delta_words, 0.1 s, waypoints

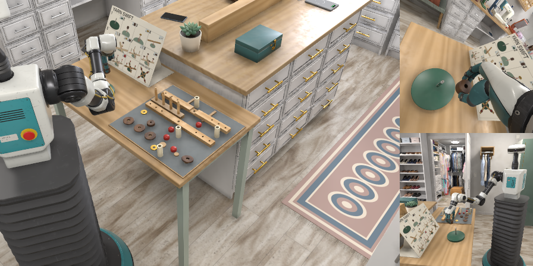R -438 1141 1669, 0 100 0, -37 0 93, 32, tips 15 23 124, 24 70 125, 6 70 125, -10 43 56, -22 42 51. Base. Camera 2088, 1 69 73, 100 -2 0

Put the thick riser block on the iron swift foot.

R left 17 up 1 near 5 tipaway 0 close 15t502522494i499488497m500491497r500500500l501499501 B500500500
